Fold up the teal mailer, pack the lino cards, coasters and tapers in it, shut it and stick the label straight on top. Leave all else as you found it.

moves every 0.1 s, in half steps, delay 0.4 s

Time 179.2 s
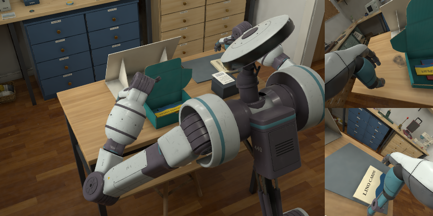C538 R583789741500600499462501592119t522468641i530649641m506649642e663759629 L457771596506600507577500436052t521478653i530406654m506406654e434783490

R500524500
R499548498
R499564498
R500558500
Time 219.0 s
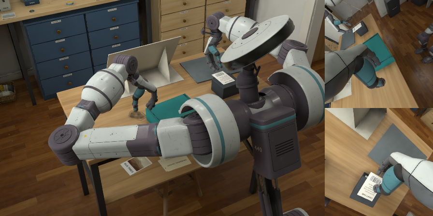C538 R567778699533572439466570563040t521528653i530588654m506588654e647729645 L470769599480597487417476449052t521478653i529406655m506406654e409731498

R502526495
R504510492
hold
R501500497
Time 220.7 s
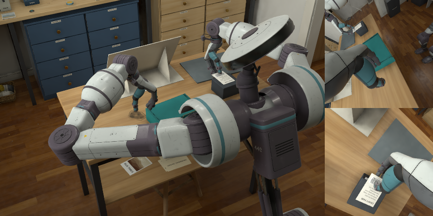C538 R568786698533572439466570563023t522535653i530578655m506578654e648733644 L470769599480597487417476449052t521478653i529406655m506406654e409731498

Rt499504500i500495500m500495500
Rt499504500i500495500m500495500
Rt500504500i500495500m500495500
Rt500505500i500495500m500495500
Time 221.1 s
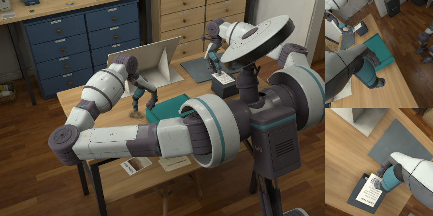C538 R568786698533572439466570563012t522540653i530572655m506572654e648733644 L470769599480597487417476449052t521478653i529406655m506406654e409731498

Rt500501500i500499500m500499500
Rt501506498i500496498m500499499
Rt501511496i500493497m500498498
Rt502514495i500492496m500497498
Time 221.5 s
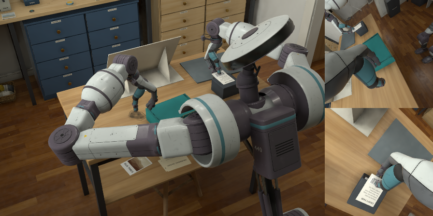C538 R568786698533572439466569563003t521544654i530567655m506567655e648733644 L470769599480597487417476449052t521478653i529406655m506406654e409731498

hold
Rt501514496i499493498m501497499
hold
hold
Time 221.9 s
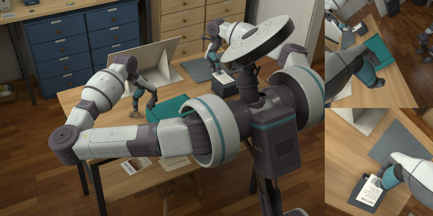C538 R568786698533572439466570563000t521545653i530565654m506565654e648733644 L470769599480597487417476449052t521478653i529406655m506406654e409731498

R500492500i500493497
R500480500
R499472503i500493497m500496498
R499464503
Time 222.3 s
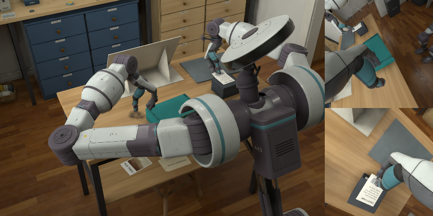C538 R568786698533572439466570563000t521545653i529565654m506565654e648733644 L469769599480597487417476449052t521478653i529406655m506406654e409731498

R498436501
R497406499e499456509
R494394496e500438511
R486406486e501432508
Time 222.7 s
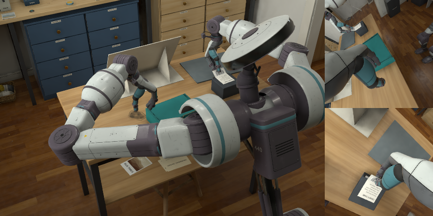C538 R568781698533572439466570563000t521548653i530563654m506565654e648731644 L470769599480597487417476449052t521478653i529406655m506406654e409731498

R462446458e498442507
R436480433500498500500e493470505
R425502418e482500504
R422500417e476508504
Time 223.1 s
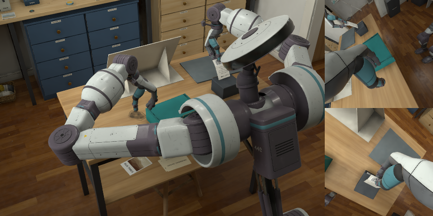C538 R566761697533572439466569564000t521548653i530564654m506565654e648719646 L470769599480597487417476449052t521478653i529406655m506406654e409731498

R422500417501500502500e470508506
R424502417e467506508
R425500418499498503500e465484508
R423498419e458478508
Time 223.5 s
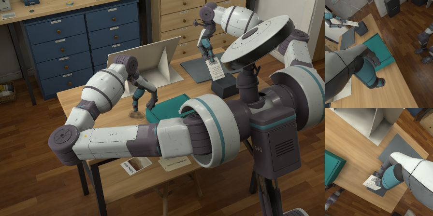C538 R552758681534573440465569564000t521548653i530564654m506565654e645716647 L469769599480597487417476449052t521478653i529406655m506406654e409731498

R423498419500500500500e454488508
R422504417500500500500
R423500419501498502500
R423498419
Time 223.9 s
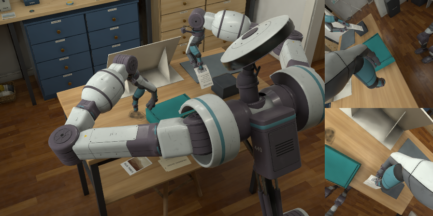C538 R536758663534573441464568564000t521548653i530564654m506565654e637714649 L470769599480597487417476449052t521478653i529406655m506406654e409731498

R425500418e435502502
R424502417500500500500e432500501
R424500417501498502500e427500498
R428502423
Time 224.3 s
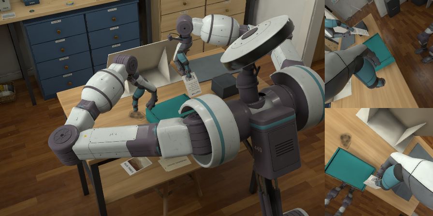C538 R519758646534574442463567564000t521548653i530564654m506565654e625715650 L469769599480597487417476449052t521478653i529406655m506406654e409731498

R456498452
hold
hold
R503500503
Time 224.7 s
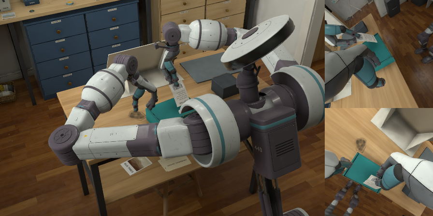C538 R503759628535574443462567564000t521548653i530564654m506565654e610715649 L469769599480597487417476449052t521478653i529406655m506406654e409731498

R500500500500500500500
hold
R499514498 L506502500
R503540497500502500500 L523504498
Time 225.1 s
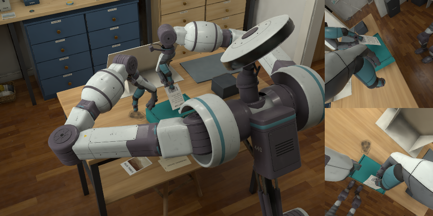C538 R502759626534574443462567564000t521548653i530564654m506565654e608716649 L470769599480597487417476449052t521478653i529406655m506406654e409731498

R506554498 L535506498
R504548501500502500500 L538504499
R498536505 L538504499
R493532511 L535506498
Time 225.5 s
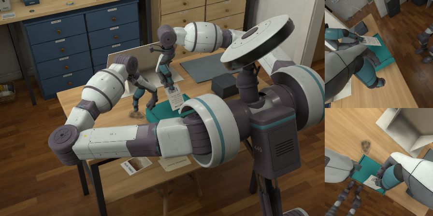C538 R501762625534574443462567564000t521548653i530564654m506565654e608718649 L471769599480597487417476449052t521478653i529406655m506406654e409732498

R490530514 L535506498500502500500
R491530516e496506499 L538506499
R492532513 L538506499
R495534510 L538504499
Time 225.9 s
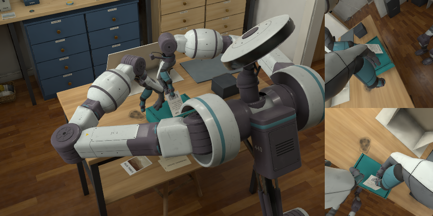C538 R502771626534574442463567564000t521548653i530564654m506565654e608722648 L480771599479597487417476449052t521478653i529406655m506406654e410733502

R498528505 L529502498
R499514504
hold
Rt502512496i500494498m500495498
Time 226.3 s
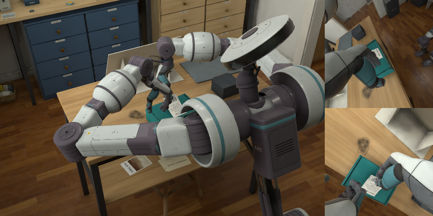C538 R500778629534574442463567564000t521548653i530564654m506565654e607725648 L488772599479597487417476450052t521478653i529406655m506406654e412736507

L500502500
hold
R500500500
hold
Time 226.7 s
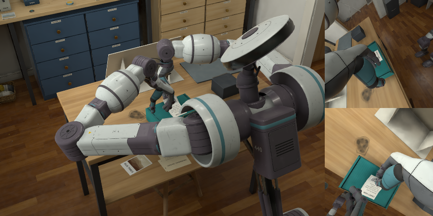C538 R500780630534574442463567564000t521548653i530564654m506565654e607726648 L489772598479597487417476450052t521478653i529406655m506406654e412736507

hold
L524506513
L545510525e514508546
L554514532
L551514531
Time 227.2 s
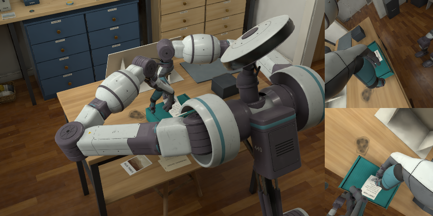C538 R500780630534574442463567564000t522548653i530564654m506564654e607726648 L489772599479597487417476450052t521478653i529406655m506406654e412736507

L547524526
L537532521
L522532514
L508526504
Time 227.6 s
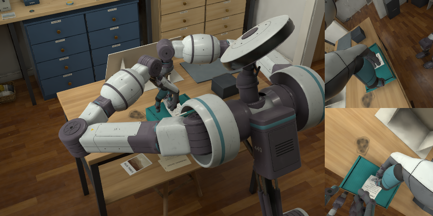C538 R500780630534574442463567564000t522548653i530564654m506564654e607726648 L498774604479597487417476450052t521479653i529406655m506406654e416739518

L500524500
L499522498
hold
Lm500499501
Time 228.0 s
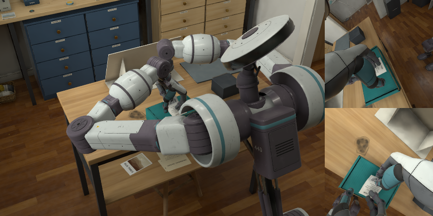C538 R500780630534574442463567564000t522548653i530564654m506564654e607726648 L504780608479597487417475450052t521479653i529406655m506406654e419743523

L497508499i501499500m500498501
hold
Rt501509497i500496499m500497499 Li501498501
Rt500503499i500499499m500499499 Lm499497501
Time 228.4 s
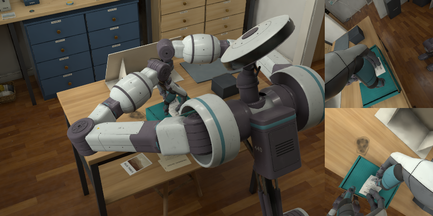C538 R500779630534574443462567564000t522548653i530564654m506564654e607726648 L505783608480597488417476450051t521479653i529407654m506407654e419744522

Rt500499500i500501500m500500499 Li501497501
Rm500501500 Lm499496501
Rt500499500i500501500
Rt500499500i500502500m500501500
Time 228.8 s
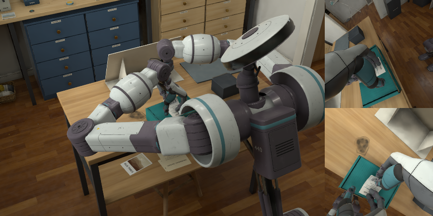C538 R500780630534574442462567564000t522548653i530564654m506564654e607726648 L505783608480597488417477450051t521479653i530407654m506407654e419744522

Rt500497500i500504500m500503500 Li501496500
Rt500493500i500512501m500509500 Lm500496501
Ri500513500m500511500 Li500496500
Rt500497500i500512500m500511500
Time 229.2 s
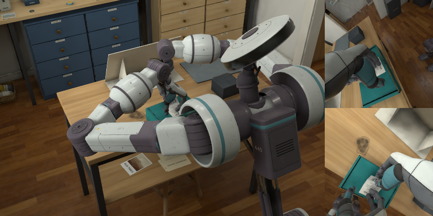C538 R500780630534574443462567564000t521546653i530565654m506566654e607726648 L505783608480597488417477450051t521479653i530407655m506407654e419744521

Ri500508500 L500508500m500496502
hold
Rm500498500 Li500496501
Ri500500501m500496500
